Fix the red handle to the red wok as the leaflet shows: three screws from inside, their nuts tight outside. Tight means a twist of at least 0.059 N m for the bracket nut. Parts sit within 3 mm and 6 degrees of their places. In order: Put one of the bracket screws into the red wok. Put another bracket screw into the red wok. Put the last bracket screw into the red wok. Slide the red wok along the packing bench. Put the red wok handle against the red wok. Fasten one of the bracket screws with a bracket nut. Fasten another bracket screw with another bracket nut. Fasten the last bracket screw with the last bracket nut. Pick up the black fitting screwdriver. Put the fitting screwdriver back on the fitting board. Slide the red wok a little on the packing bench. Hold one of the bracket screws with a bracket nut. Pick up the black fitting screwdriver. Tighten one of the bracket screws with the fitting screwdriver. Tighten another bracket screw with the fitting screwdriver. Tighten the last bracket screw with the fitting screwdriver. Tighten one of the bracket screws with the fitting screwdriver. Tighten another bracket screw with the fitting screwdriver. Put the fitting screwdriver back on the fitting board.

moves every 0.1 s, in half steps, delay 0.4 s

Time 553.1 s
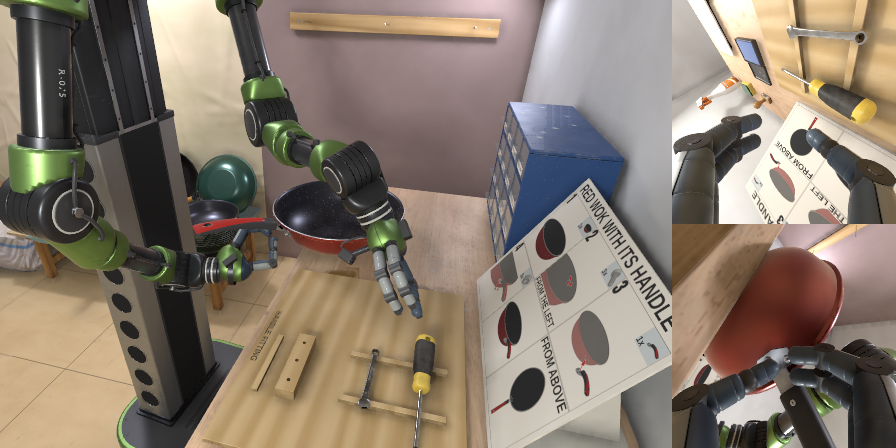C529 R465625465577459549436446555008t500487629i512512630m488512631e391572397 L528603376522552417551566555046t500532645i512469646m488469646e464564488

L508516512525556464500
L511516513525554464500
L512516512525552464500
L513516514526552461500
L518516514526552461500
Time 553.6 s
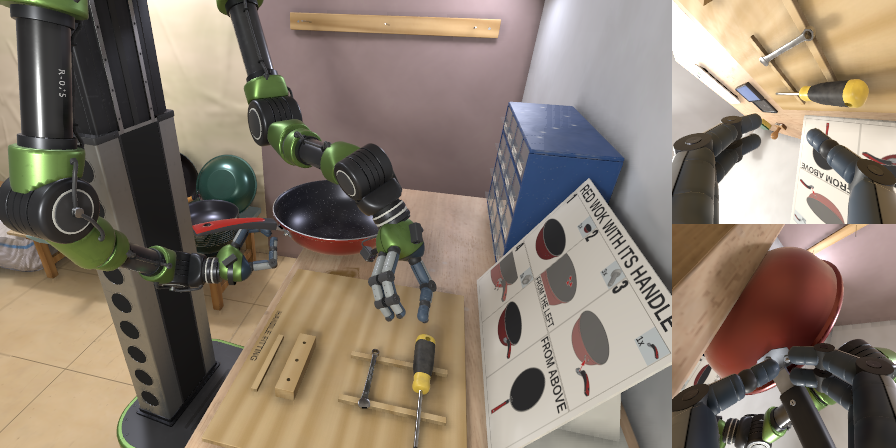C529 R465625465577459549436446555008t500487629i512512630m488512631e391572397 L528606377505561421580545539046t500532645i512469646m488469646e466564488

L521516516527550458500
L523518516527548460500
L523516516526546461500
L522514514525542464500
L521510512520536468500
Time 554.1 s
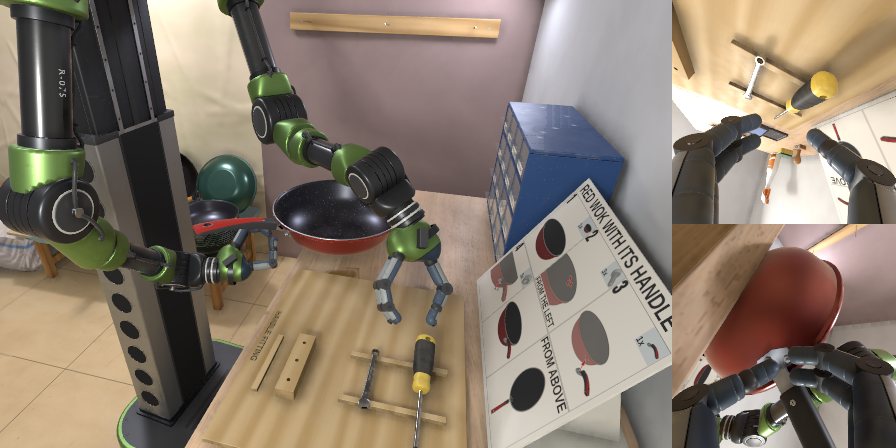C529 R465625465577459549436446555008t500487629i512512630m488512631e391572397 L531610379494574433598517511046t500532645i512469646m488469646e469562487

L516508510517526476500
L510504506510516484500
hold
hold
L499498503
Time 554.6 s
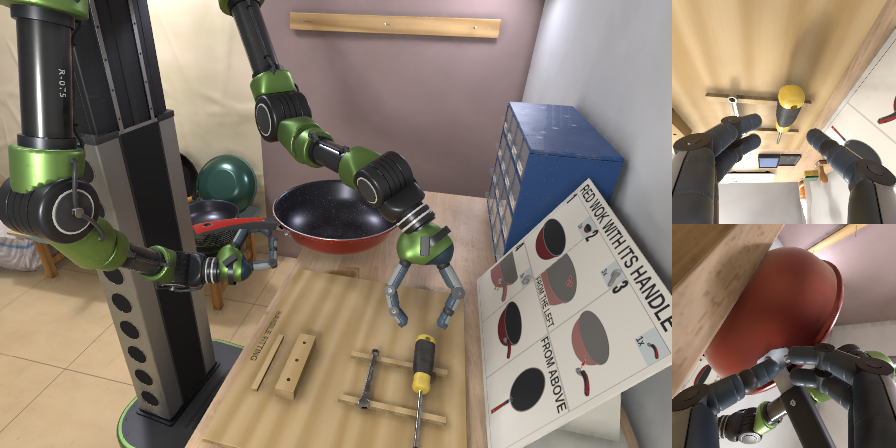C529 R465625465577459549436446555008t500487629i512512630m488512631e391572397 L535614382497586449598492480046t500532645i512469646m488469646e471560485

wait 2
R506492508
R512484512
R513482514
R511484510
R509490509
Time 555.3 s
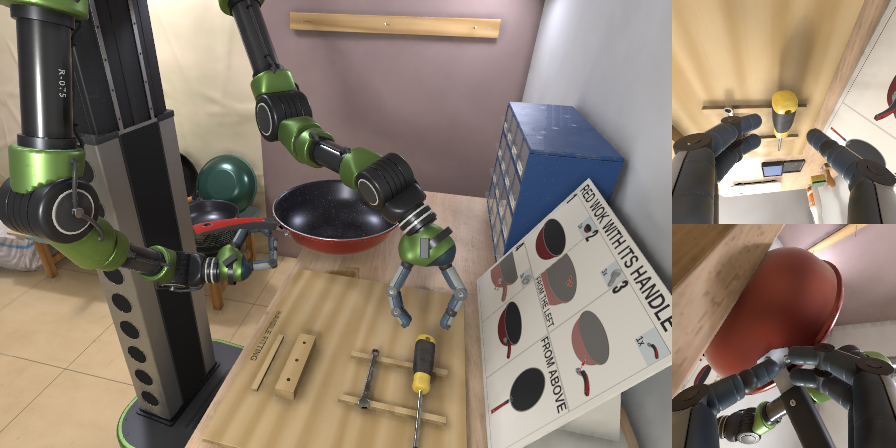C529 R465625465577459549436446555008t500487629i512512630m488512631e391572397 L537614382500588453595486472046t500532645i512469646m488469646e472560485

R508492507
R506494508
R506496508
hold
R503498505
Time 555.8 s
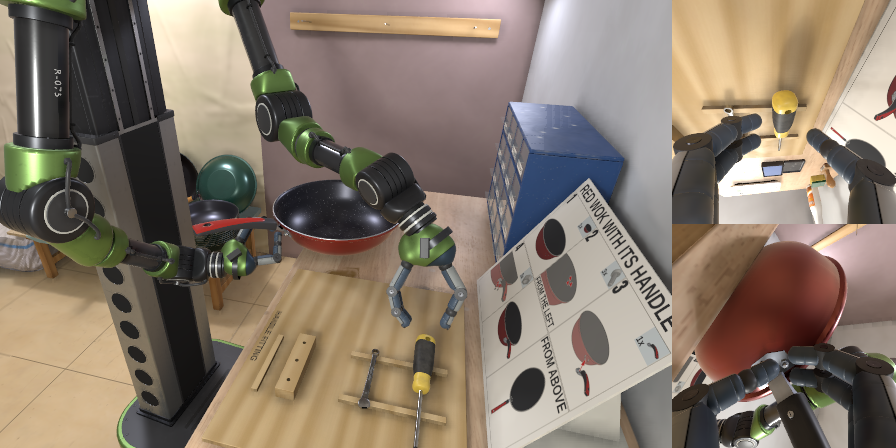C529 R468622467577459549436447555008t500487629i512512630m488512631e389572397 L537614382500588453595486473046t500532645i512469646m488469646e472560485

hold
hold
hold
Rt500504500i500496500m500497500
Rt500505500i500495500m500496500
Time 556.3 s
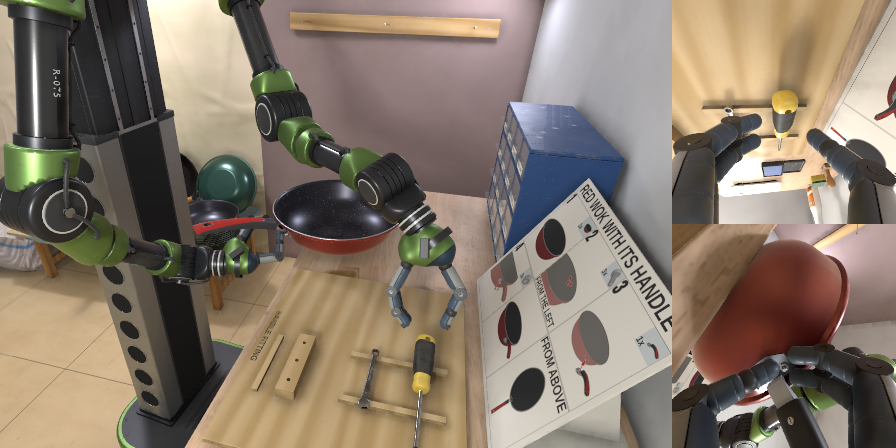C529 R469621468577459549436447555008t500487629i512512630m488511630e388572398 L537614382500588453595486473046t500532645i512469646m488469646e472560485

hold
Rt500505500i500495500m500496501
Ri500496500m500496501
Rt500501499i500499499m500500501
Rt500503497i500499498m500499498
hold
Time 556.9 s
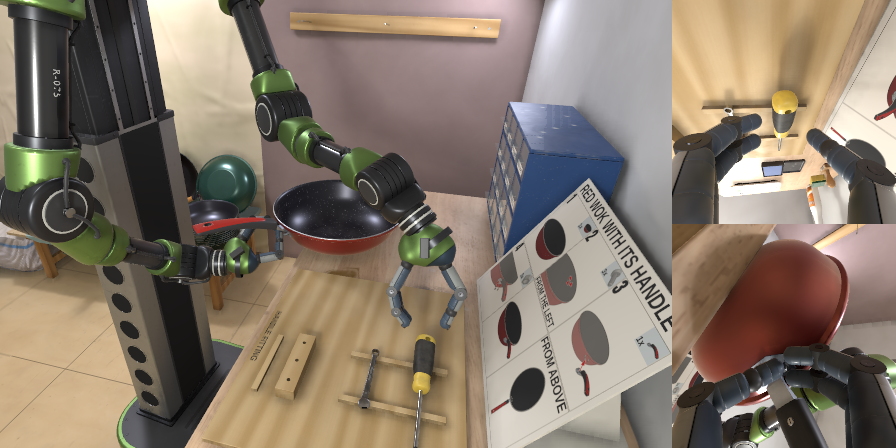C529 R469621468577459549436447555000t500491629i512508630m488508630e388572398 L537614382500588453595486473046t500532645i512469646m488469646e472560485

Rt500506497i500497499m500496498
hold
Rt500504498i500498500m500496499
Rt500502499i500499500m500499500
hold
Rm500499500
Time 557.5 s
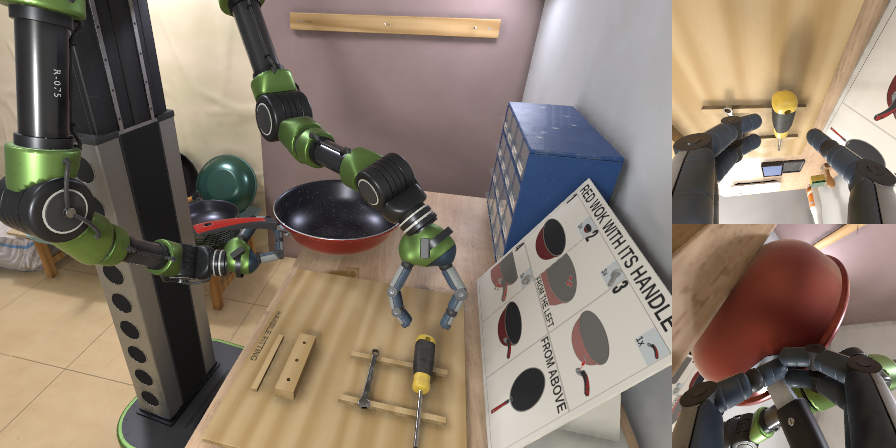C529 R469621468577459549436446555000t500494629i512504629m488507630e388572398 L537614382500588453595486473046t500532645i512469646m488469646e472560485

hold
L499506498t500498500i500502500m500502500
L498518487t500494499i500504500m500504500
L498530477500502500500t500499500i500501500m500501500
L497538470t500501500
R499498503 L497540470
L496538473i500499500
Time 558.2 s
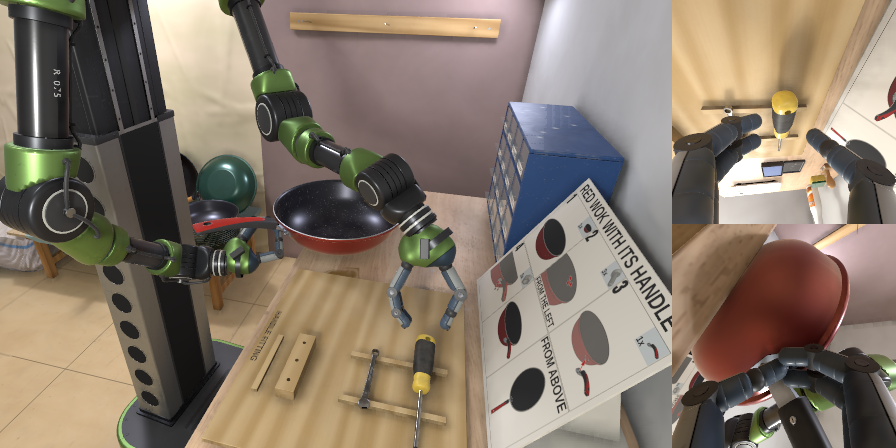C529 R469621468577459549436446555000t500494629i512504629m488505630e388572398 L537615382500588453595486473044t500531645i512470646m488470646e472560484

L497536479
L498536486
L498528492
Rt500503499
Rt500503498m500498499 L498506501
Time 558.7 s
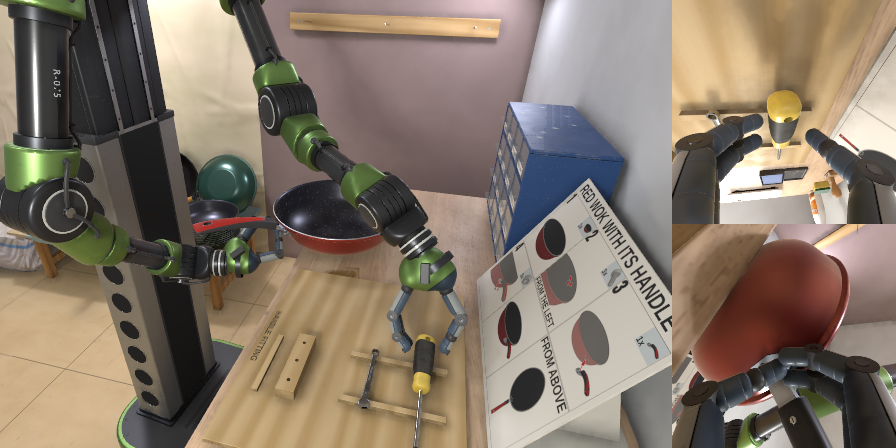C529 R469621468577459549436446555000t500494629i512504629m488506630e388572398 L537622376499589454595486472043t500531645i512471646m488471646e475554478

hold
hold
Rt500504498 Li500499501
Ri500498499 Lt500495500i500504501m500505500
hold
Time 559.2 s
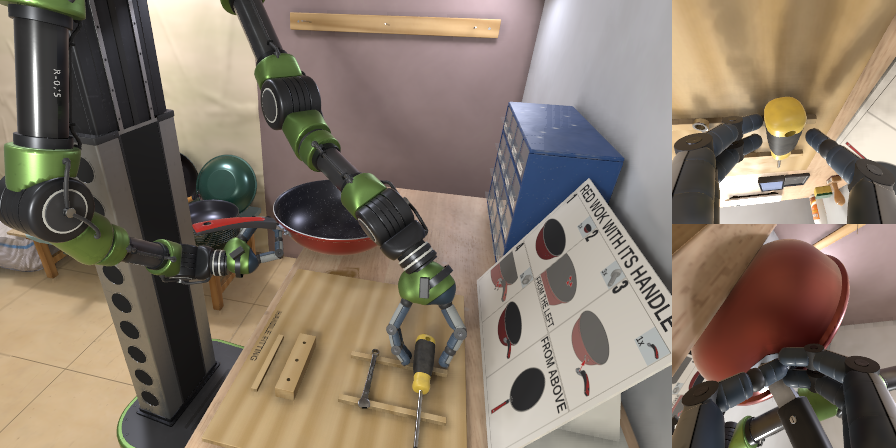C529 R469621468577459549436447555000t500494629i512504629m488506630e388572398 L537627374499589454595486472043t500531645i512471646m488471646e477550474

Rm500497499
Lt500495500i500505500m500505500
Lt500496500i500505500m500505500
Lt500496500i500505500
Rt500505497 Lt500501500i500505500m500500501
Ri500498499 Lt500501500i500505500
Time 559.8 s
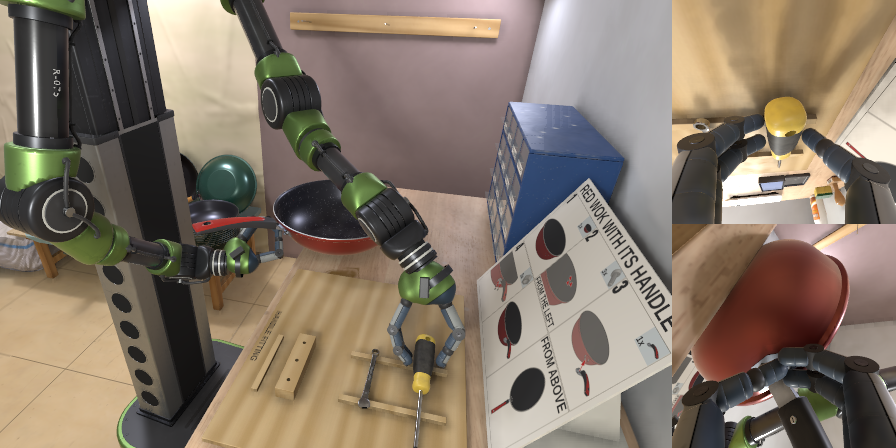C529 R469621468577459549436447555000t500494629i512504629m488506630e388572398 L536627374499589454595486471036t500527645i512472647m488475646e477550473

Rm500496498 Lt500494498i500503499m500505498
Lt500481493i500511496m500514495
Lt500471487i500519493m500522491
Lt500470485i500523491m500524490
Ri500498499 Lt500472486m500525490
Rt500506497 Lt500473487
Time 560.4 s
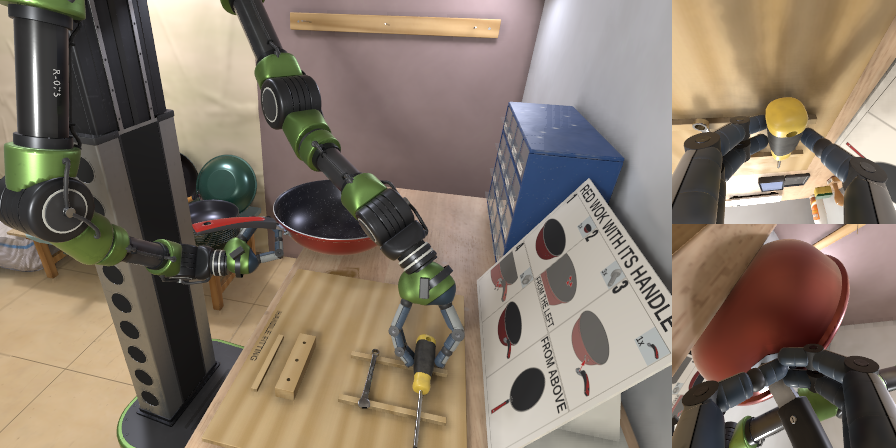C529 R469621468577459549436447555000t500494629i512504629m488506630e388572398 L537627374499589454595486472031t500525646i512477646m488477647e477550473

Ri500497499
Lt500474488
hold
Rt500506496m500495497
Rt500507496i500497498m500494497 L499496503
L498480505
L499460507
L498440510
L498432510
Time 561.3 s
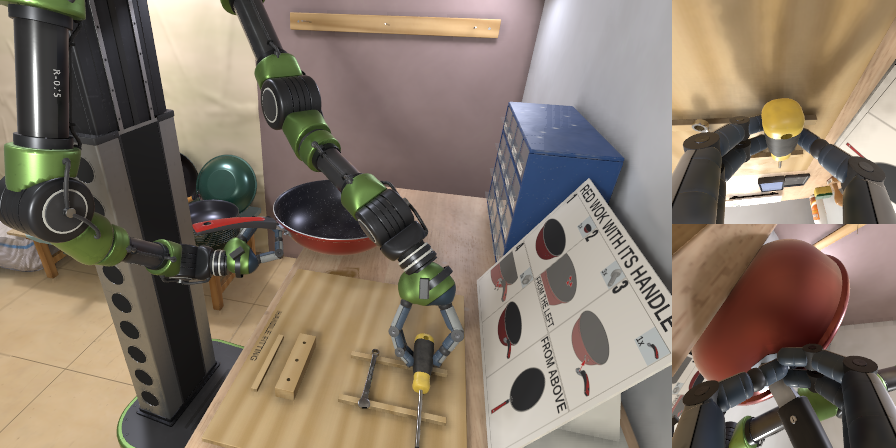C529 R469621468577459549436447555000t500495629i512503629m488506630e388572398 L537628374499589454595486472025t500520643i512477646m488478646e477550473

L498430510
L496436511
L493450512494498496500
L488468517489494490500
L486478527478492477500
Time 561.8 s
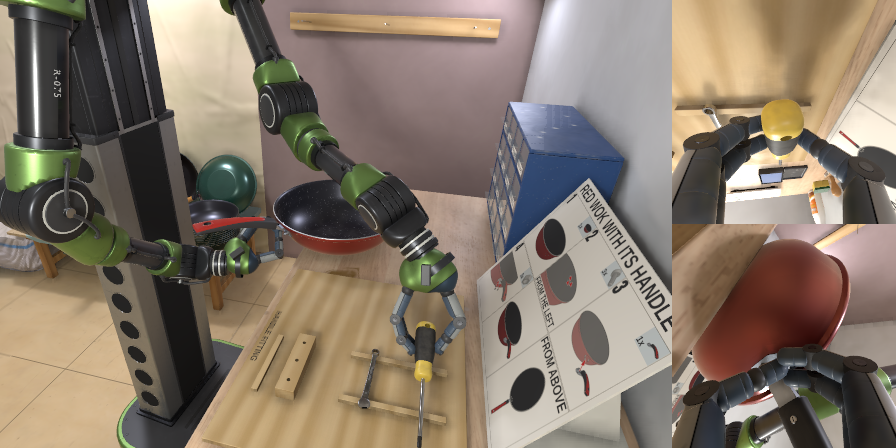C529 R469621468577459549436447556000t500495629i512503629m488506630e388572398 L537620375499589454595486472025t500520643i512477646m488478646e475554477

L482478540469492468500
L477472553459498462500
L470468563453508458500
L460468573451522459500
L451468579453534463500
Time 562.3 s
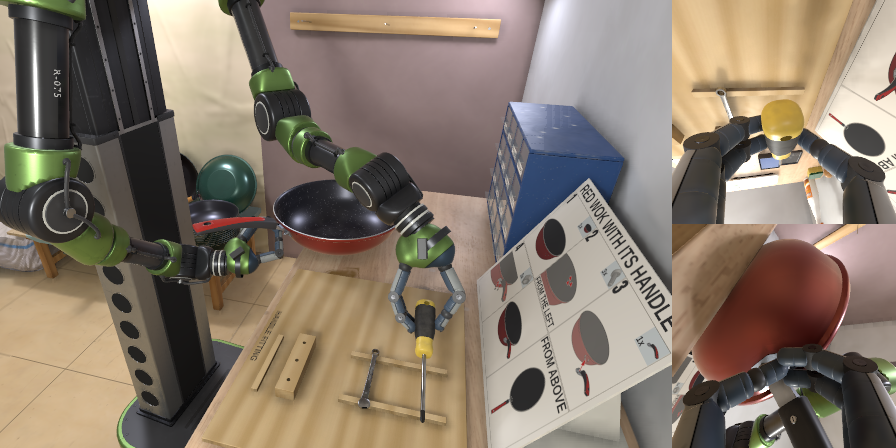C529 R469621468577459549436447555000t500495629i512503629m488506630e388572398 L536611377505586449595480475025t500520643i512477646m488478646e470560483

L452460585456540464500
L460448592457542465500
L469430602458540463500
L475418610459540462500
L476412620467540460500
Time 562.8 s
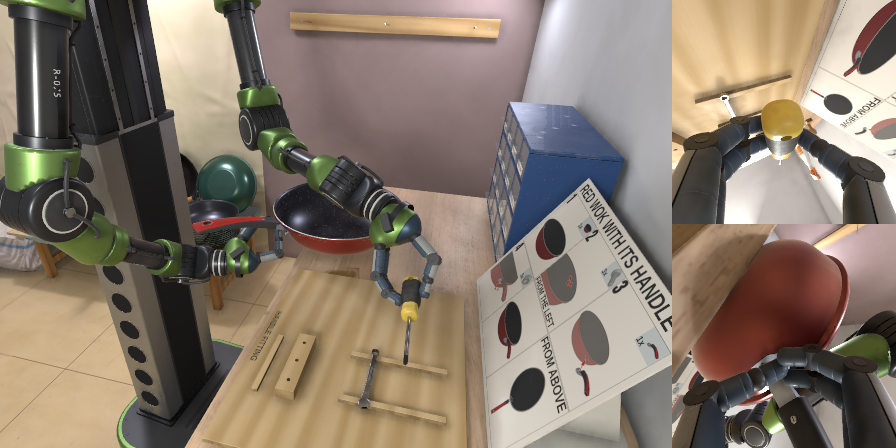C529 R469621468577459549436447555000t500495629i512503629m488506630e388572398 L530605389521563426584449480025t500520643i512477646m488478646e457573506

L475418628481542460500
L470434636500542462500
L471454643517540467500
L478474648535532472500
L486488651548524479500
